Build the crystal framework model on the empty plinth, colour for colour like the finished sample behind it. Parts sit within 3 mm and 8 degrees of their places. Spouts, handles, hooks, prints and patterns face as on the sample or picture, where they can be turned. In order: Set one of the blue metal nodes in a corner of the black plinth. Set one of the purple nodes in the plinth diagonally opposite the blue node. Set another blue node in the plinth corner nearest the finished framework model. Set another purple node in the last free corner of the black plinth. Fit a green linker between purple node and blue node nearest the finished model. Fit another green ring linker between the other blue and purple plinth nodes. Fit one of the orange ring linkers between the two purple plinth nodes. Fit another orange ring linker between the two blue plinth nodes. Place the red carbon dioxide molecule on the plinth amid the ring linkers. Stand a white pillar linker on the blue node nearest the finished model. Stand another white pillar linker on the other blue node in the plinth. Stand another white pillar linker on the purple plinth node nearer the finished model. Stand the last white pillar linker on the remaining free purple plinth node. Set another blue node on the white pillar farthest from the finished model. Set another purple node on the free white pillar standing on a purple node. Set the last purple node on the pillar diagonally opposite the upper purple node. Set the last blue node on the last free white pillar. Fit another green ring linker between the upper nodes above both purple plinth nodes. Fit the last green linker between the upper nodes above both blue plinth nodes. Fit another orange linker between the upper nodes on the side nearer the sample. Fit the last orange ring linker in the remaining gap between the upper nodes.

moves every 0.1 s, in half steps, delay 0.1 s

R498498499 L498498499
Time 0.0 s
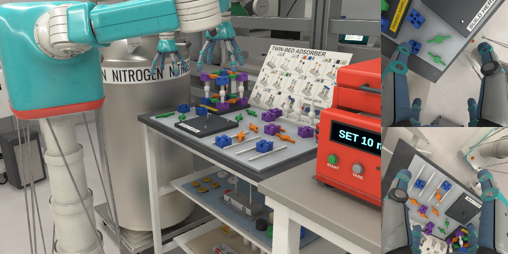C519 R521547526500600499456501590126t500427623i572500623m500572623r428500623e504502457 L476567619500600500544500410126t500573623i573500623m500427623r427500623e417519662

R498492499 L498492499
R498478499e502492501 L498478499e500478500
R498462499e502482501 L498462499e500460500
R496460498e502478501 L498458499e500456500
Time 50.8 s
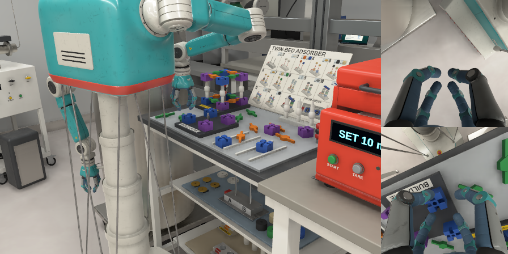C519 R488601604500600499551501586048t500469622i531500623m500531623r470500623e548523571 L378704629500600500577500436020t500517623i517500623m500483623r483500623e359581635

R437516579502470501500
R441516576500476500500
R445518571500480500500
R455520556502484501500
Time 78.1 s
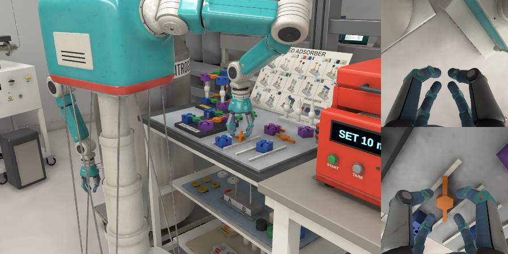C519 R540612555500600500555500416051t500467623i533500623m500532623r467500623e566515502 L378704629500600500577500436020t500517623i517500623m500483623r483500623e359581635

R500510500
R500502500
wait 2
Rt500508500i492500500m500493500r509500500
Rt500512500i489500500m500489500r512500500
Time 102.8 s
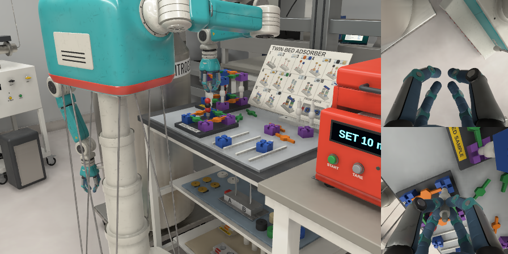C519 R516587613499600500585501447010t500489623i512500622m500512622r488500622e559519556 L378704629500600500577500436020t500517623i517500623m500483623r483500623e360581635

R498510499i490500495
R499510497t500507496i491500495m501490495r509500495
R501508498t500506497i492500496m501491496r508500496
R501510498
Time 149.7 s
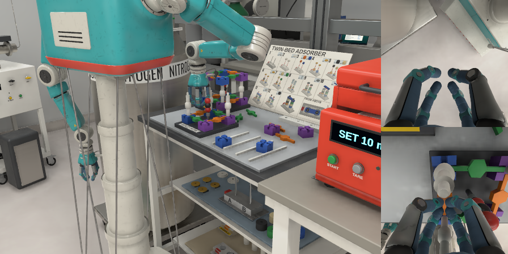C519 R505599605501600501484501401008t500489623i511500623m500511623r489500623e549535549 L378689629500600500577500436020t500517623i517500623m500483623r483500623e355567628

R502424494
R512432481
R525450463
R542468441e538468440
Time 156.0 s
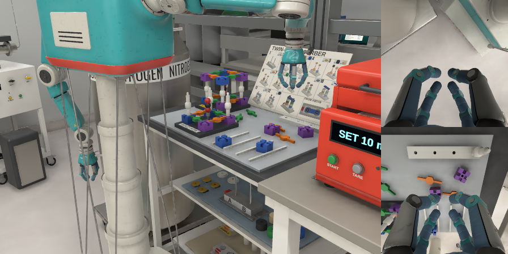C519 R592574569500600500484500401026t500480624i519500624m500520623r481500623e566501505 L378689629500600500577500436020t500517623i517500623m500483623r483500623e355567628

R598496480
R588502483
R572512487
R545536489
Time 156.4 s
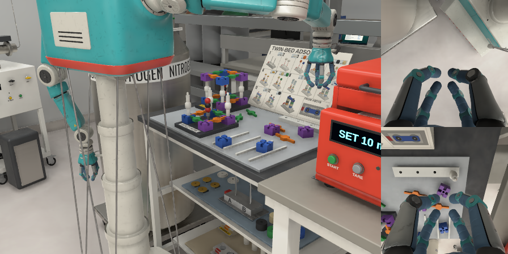C519 R611574565500600500484500401026t500480624i519500624m500520623r481500623e567504510 L378689629500600500577500436020t500517623i517500623m500483623r483500623e355567628

R520554493
R506554496
R500542500
R498522499
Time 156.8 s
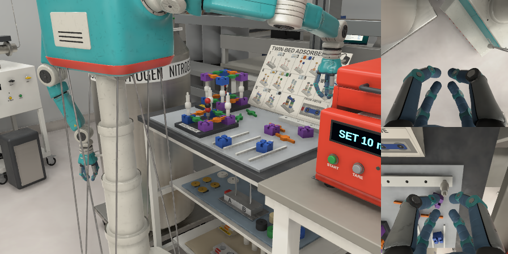C519 R617584564500600500484500401026t500480624i519500624m500520623r481500623e566510517 L378689629500600500577500436020t500517623i517500623m500483623r483500623e355567628

hold
hold
hold
R499516497
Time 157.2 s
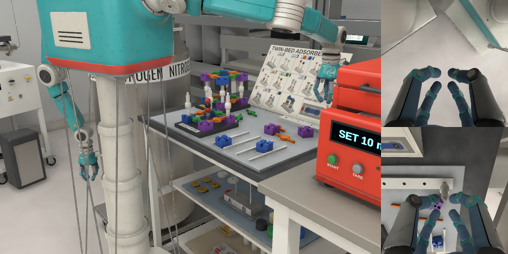C519 R617587564501600500484500401026t500480624i519500624m500520623r481500623e566511517 L378689629500600500577500436020t500517623i517500623m500483623r483500623e355567628

R499534497
R498542499
R500540500
R498532499498500499500
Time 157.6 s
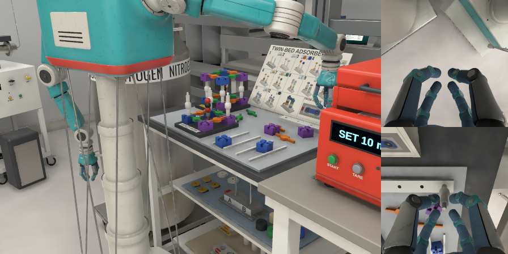C519 R617596564500600500484500401026t500480624i519500624m500520623r481500623e564516521 L378689629500600500577500436020t500517623i517500623m500483623r483500623e355567628

R499520497
R500510500
hold
hold
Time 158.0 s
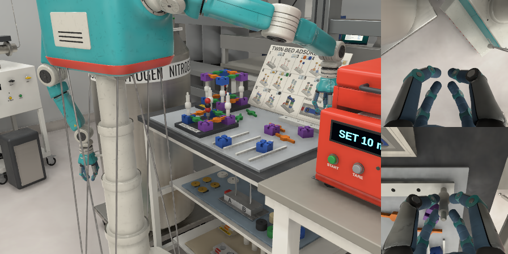C519 R617599564501600499484499401026t500480624i519500624m500520623r481500623e564518522 L378689629500600500577500436020t500517623i517500623m500483623r483500623e355567628

R498496499
hold
hold
Rt500505500i495500500m500495500r505500500
Rt500506500i494500500
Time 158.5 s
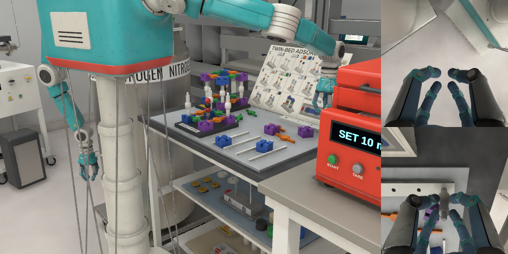C519 R617599564501600499484499401026t500480624i519500624m500520623r481500623e564518522 L378689629500600500577500436020t500517623i517500623m500483623r483500623e355567628

Rt500506500i494500500m500494500r506500500
Rt500504498i493500497m500494497r506500497
Rt500513493i481500489m500481490r519500490
Rt500503499i496500499m500496499r504500499
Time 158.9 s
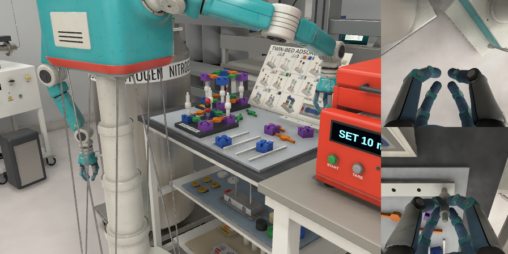C519 R617599564501600499484499401012t500487623i513500623m500513622r487500622e564518522 L378689629500600500577500436020t500517623i517500623m500483623r483500623e355567628

Rt500507497i490500495m500490496r510500495
Rt500514492i480500488m500481488r519500488
R500494500t500516490i477500485m500478485r523500485
R500478500t500513492i481500488m500481488r519500488
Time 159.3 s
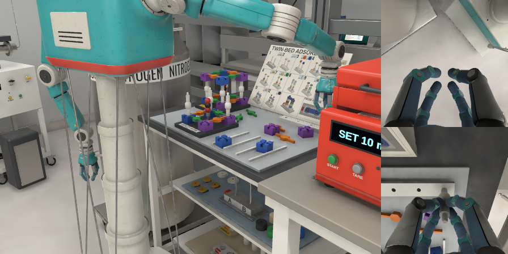C519 R617599564501600499484499401009t500489622i511500622m500512622r488500622e564518522 L378689629500600500577500436020t500517623i517500623m500483623r483500623e355567628

R500458500t500512493i482500489m500483490r517500490
R499432497t500511494i483500490m500484491r516500491
R496416499
R491418501i484500491m500485491
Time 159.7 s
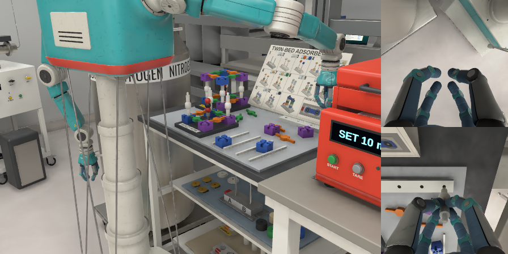C519 R617591564501600499484499401009t500489622i511500622m500512622r488500622e565513519 L378689629500600500577500436020t500517623i517500623m500483623r483500623e355567628

R478432502t500510494r515500491
R454458504i485500492m500486492r515500492
R429482507t500510495r514500492
R409496508
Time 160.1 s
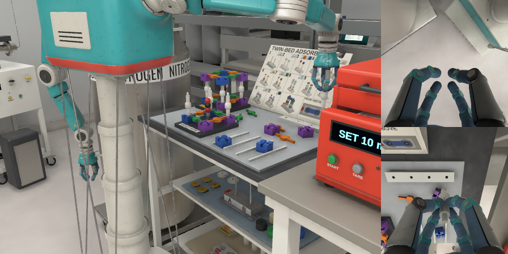C519 R612577565501600499484500401009t500489622i511500622m500512622r488500622e567505511 L378689629500600500577500436020t500517623i517500623m500483623r483500623e355567628

R399498511
R395500511i486500492
R395500511t500509495m500487493r513500493
R395502511i487500493m500488494r512500494
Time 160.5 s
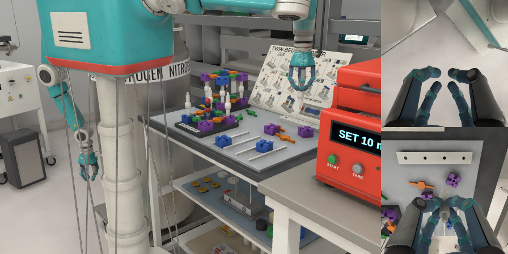C519 R591577567501600499484500401010t500489623i511500623m500512622r488500622e565502502 L378689629500600500577500436020t500517623i517500623m500483623r483500623e355567628

R395502511t500508495i488500493m500489494r511500494e500494496
R396500509t500508496i488500494
R397498512i489500494
R395500511i487500493m500488493r512500493
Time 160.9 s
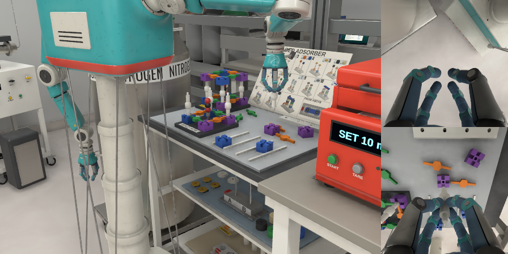C519 R568578569501600499484500401010t500489622i511500623m500512622r488500622e565501501 L378689629500600500577500436020t500517623i517500623m500483623r483500623e355567628

R395502511m500488494r512500494
R395502511
R398500510i488500494m500489495r511500495
R398500510
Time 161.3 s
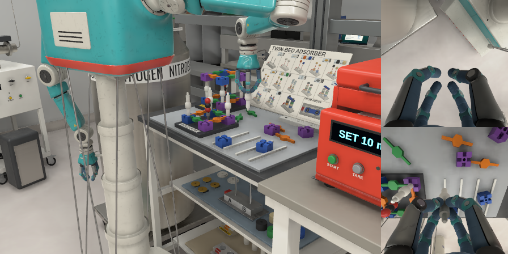C519 R545578571501600500484500401010t500489623i511500623m500512622r488500622e565506505 L378689629500600500577500436020t500517623i517500623m500483623r483500623e355567628

R395500511t500507496i489500494m500490494
R397500512i490500495m500490495r510500495
R402502509t500506497i491500496m500491496r509500496
R420512508m500492496
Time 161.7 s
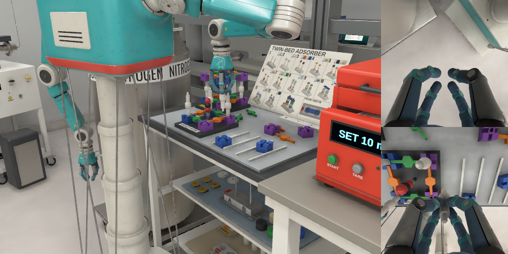C519 R523579574501600500484500401010t500488623i512500623m500512622r488500623e564516516 L378689629500600500577500436020t500517623i517500623m500483623r483500623e355567628

R440524505i491500495m500491495r509500495
R467532502
R487534499t500505497i492500496m500492496r508500496
R498522499
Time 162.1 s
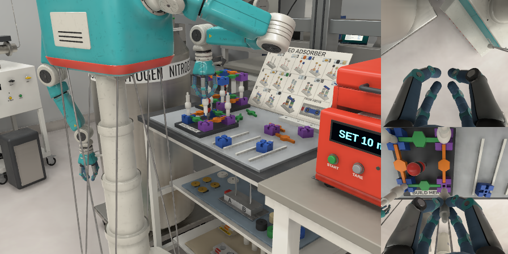C519 R510583575501600500484500401010t500488623i512500623m500512622r488500623e561526525 L378689629500600500577500436020t500517623i517500623m500483623r483500623e355567628

Rt500507496i490500494m500490495r510500495
Rt500508496i488500493m500488494r512500494
Rt500510495i486500492m500487492r514500492
Rt500511494i485500491m500485491r515500491
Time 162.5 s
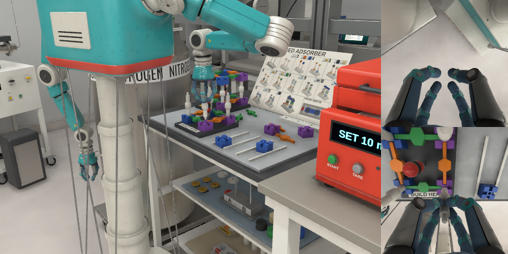C519 R509587575501600500484500401010t500488622i512500622m500512622r488500623e560527524 L378689629500600500577500436020t500517623i517500623m500483623r483500623e355567628

R501500498499500502500
R500502500498500506500
R502506501i484500491
R500508500m500485491r516499491
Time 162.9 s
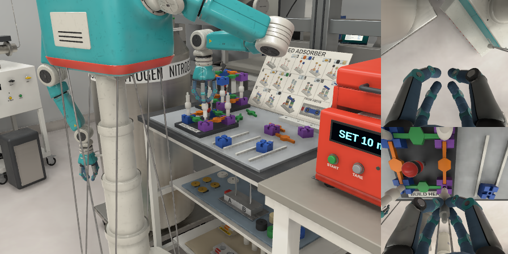C519 R509587575499600499484499401010t500489622i511500622m500512622r488500622e560527524 L378689629500600500577500436020t500517623i517500623m500483623r483500623e355567628

R499508497
R499508497
R500508500
R500508500
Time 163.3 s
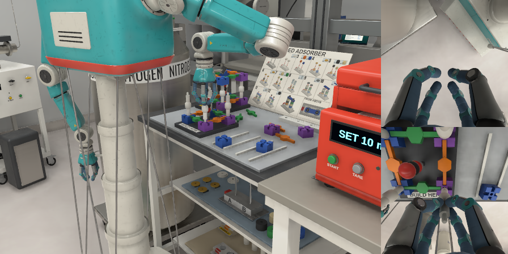C519 R510589575498600499484498401009t500489622i511500622m500512622r488500622e560528523 L378689629500600500577500436020t500517623i517500623m500483623r483500623e355567628

R501510498
R501512498
R501512498498500499500
R499512497
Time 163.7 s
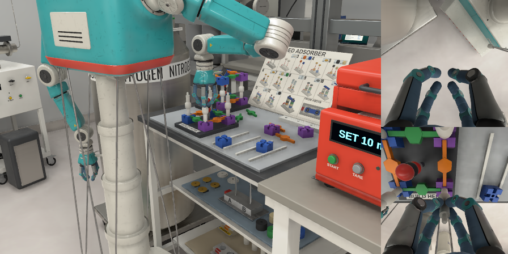C519 R510591575498600499484499401009t500489622i511500622m500512622r488500622e559529523 L378689629500600500577500436020t500517623i517500623m500483623r483500623e355567628

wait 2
Rt500512493i482499490m500483490r517499490
hold
Rt500509495i486499493m500487493r514499493
R501504498t500503499i495500498m500495498r505500498
R501500498t500499500i501500500m500501500r499500500
R501498498t500498500i502500500m500502500r498500500
R501494498t500497500i503500500m500503500r497500500e504492501
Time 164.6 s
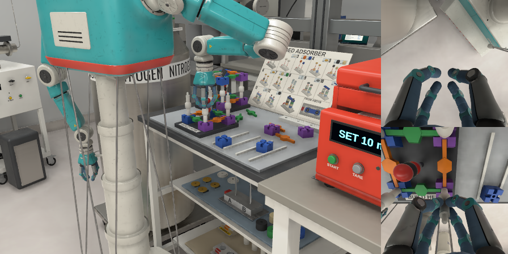C519 R510592575499600498484498401011t500488623i512500623m500513622r487500623e559530523 L378689629500600500577500436020t500517623i517500623m500483623r483500623e355567628

R501478498t500496500i504500500m500504500r496500500e507484505
R499458497t500487500i513500500m500512500r488500500
R500438494500496500500t500485501i516500501m500515501r485500501
R506432485500490500500
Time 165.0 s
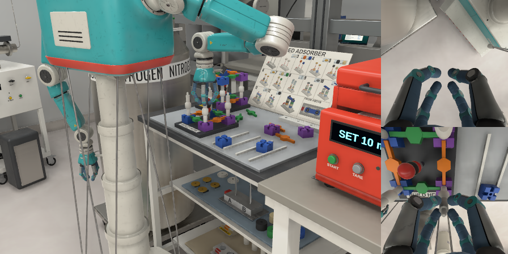C519 R510587575499600498484498401023t500482623i517500622m500518622r482500622e560527524 L378689629500600500577500436020t500517623i517500623m500483623r483500623e355567628

R513452471500484500500t500494500
R518482458501480498500i503500500
R523512447503472499500m500502500
R525534441502466501500
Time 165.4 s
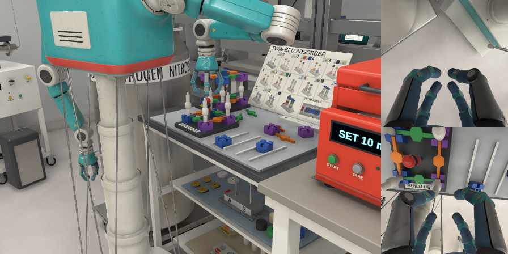C519 R512578569499600498495498400046t500470623i530500623m500530623r470500623e563519519 L378689629500600500577500436020t500517623i517500623m500483623r483500623e355567628

R525544441500464500500
R523544445501464498500
R525544445501464498500
R526548444500464500500
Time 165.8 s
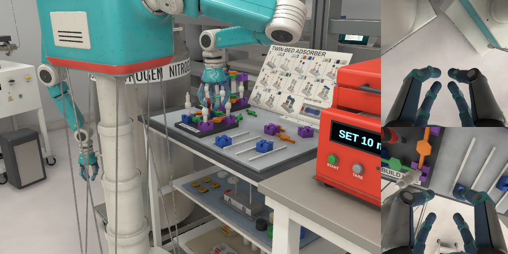C519 R518587557500600499521499402048t500470623i530500623m500531623r470500623e563515504 L378689629500600500577500436020t500517623i517500623m500483623r483500623e355567628

R525556447502464501500
R520562454503468499500
R512556470501478498500e495508485
R505542487500488500500
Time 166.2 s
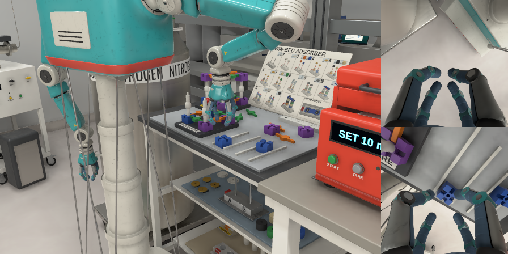C519 R523599546500600500545500411048t500470623i530500623m500531623r470500623e561513493 L378689629500600500577500436020t500517623i517500623m500483623r483500623e355567628

R503522499500494500500
R501506498
hold
hold
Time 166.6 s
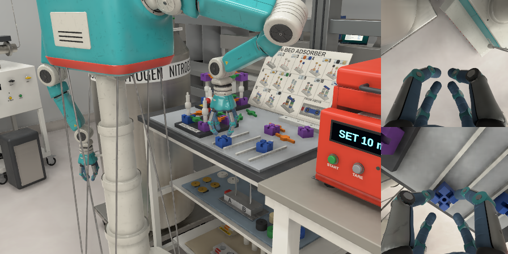C519 R524605544500600500551500414048t500470623i530500623m500531623r470500623e560515493 L378689629500600500577500436020t500517623i517500623m500483623r483500623e355567628

R500512500
R498526499
R498530499
R499528497
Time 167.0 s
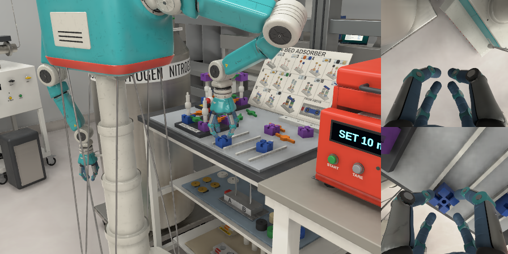C519 R524608544500600500551500414048t500470623i530500623m500531623r470500623e560517494 L378689629500600500577500436020t500517623i517500623m500483623r483500623e355567628

R499524497
R500516500
R500508500
hold
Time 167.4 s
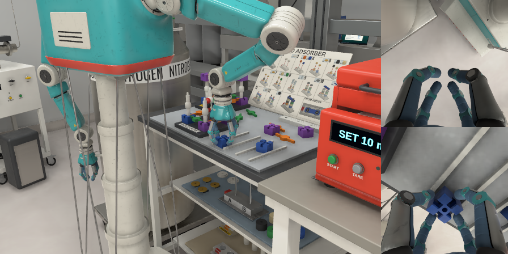C519 R523614544500600500551500414048t500470623i530500623m500531623r470500623e559520494 L378689629500600500577500436020t500517623i517500623m500483623r483500623e355567628

hold
hold
Rt500505500i495500500m500495500r506500500
hold
Rt500505500i495500500m500495500
